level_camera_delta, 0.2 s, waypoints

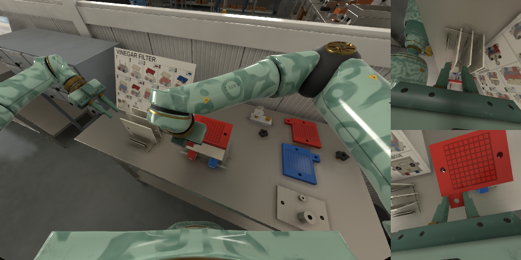R -16 360 243, 14 94 32, 92 -1 -38, 31. L -330 365 375, 66 71 -26, 38 -2 93, 26. Base. Head 0 52. Camera 509, 0 79 61, 100 0 0

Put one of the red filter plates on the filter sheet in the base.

R503502502503500500469 L500500500 B500500500
